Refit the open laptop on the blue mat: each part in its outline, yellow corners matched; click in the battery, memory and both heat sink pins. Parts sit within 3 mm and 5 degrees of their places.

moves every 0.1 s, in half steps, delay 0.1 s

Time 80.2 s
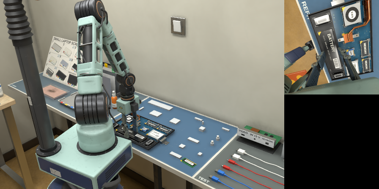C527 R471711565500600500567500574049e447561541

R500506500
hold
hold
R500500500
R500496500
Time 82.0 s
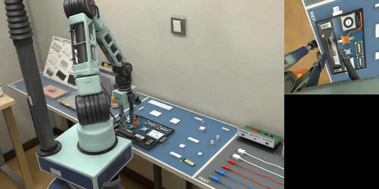C527 R466697570500600500566500575045e436554530

R410490575500492500500e447518511
R408500574500490500500e450526519
R406500578500490500500e452528523
R407500576502492501500e454530524
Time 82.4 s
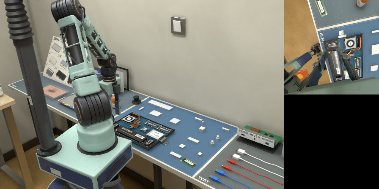C527 R446695586501600499561500579045e424559533

R407502576501492503500e457534523
R411504573501492503500e460538525
R410508575502492501500e460544529
R420520564502492501500e464546531
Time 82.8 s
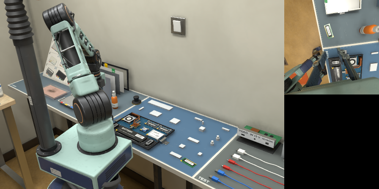C527 R429695601501600499556501583045e416566538

R438538551502494501500e472550533
R460546534e483544529
R483544516502498501500e491530522
R495528504e498514513
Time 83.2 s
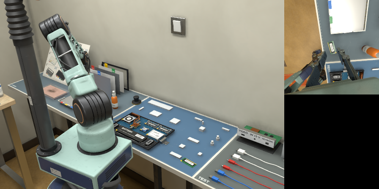C527 R414703612501600499553501585045e409578546

R499512502e502504505
Re502500501
hold
hold
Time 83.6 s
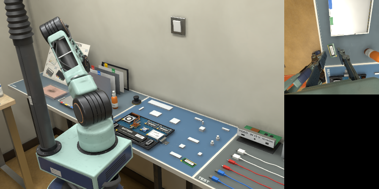C527 R414706613501600499552500585045e409578546

R508512497
R512526495
R511532497
R505530498
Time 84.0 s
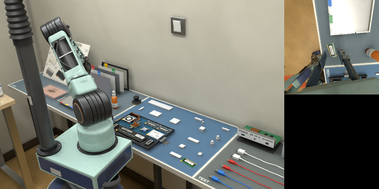C527 R415709612501600500552500585045e410579548

R501528498
R500524500
R500514500
hold
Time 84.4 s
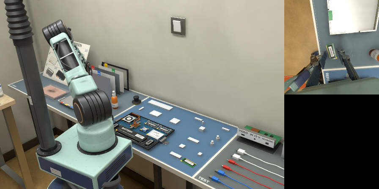C527 R416715612501600499552500585045e410583550

R500506500502500501480
hold
R500506500500500500500
R503506504
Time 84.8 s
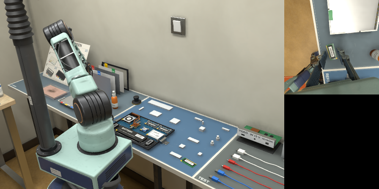C527 R416715611500600499552501585040e410582550

hold
hold
R504506502501500498492
hold
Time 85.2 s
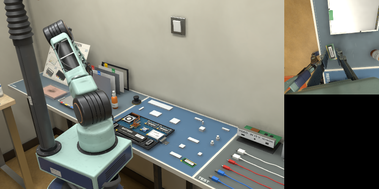C527 R416715611500600499552501585029e410583550

R504506502
hold
R504506502501500498504
hold
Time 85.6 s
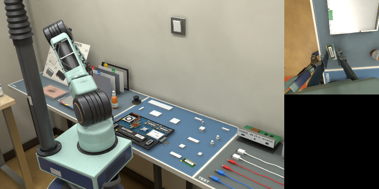C527 R416715612500600499553501585029e410583550

hold
R502488501e493494492
R502470501e495484484
R503452499500504500500e498474479
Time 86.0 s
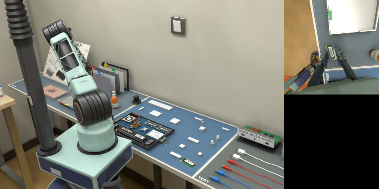C527 R416712612500600500553500585029e410581549

R508442497500514500500
R523438494500532500500
R541438485500552500500
R566452477499570502500
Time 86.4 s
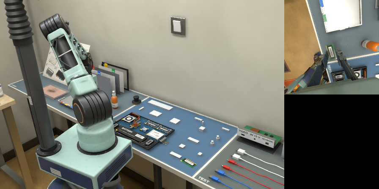C527 R420700611500600500567500575029e410575544

R581470474499584502500e510480485
R585488474497588501500e505492496
R579498473498586499500e504500502
R578502475498588499500e503502504
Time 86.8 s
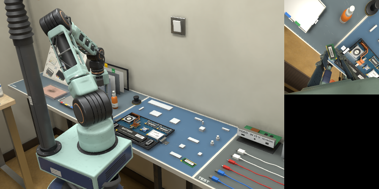C527 R439695604500600500599501513029e413570541

R577500477500590500500e503506508
R572500478500588500500e502508510
R568502477500586500500e503510513
R570500478498588499500e504512513
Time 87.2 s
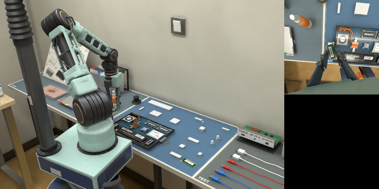C527 R455695599499600500585501448029e414571543

R573500477498590499500e505516516
R570502478500588500500e506518519
R570500478500588500500e510516521
R575500476501590498500e512520524
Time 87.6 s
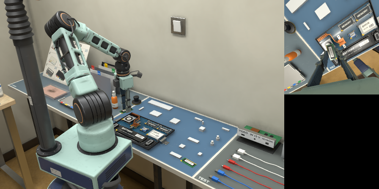C527 R471695594499600500532500405029e416575547

R578502475501586498500e518524527
R583506473500588500500e526528533
R583514473500586500500e533532537
R576532474500578500500e535540541
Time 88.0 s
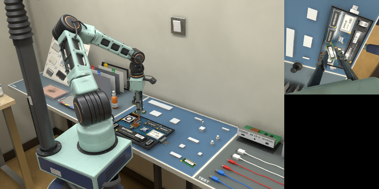C527 R486695589500600500474500403029e420579552

R563548478501566498500e534548540
R538550488501548498500e522542532
R515540497500528500500e511530519
R503522499500514500500e504516509
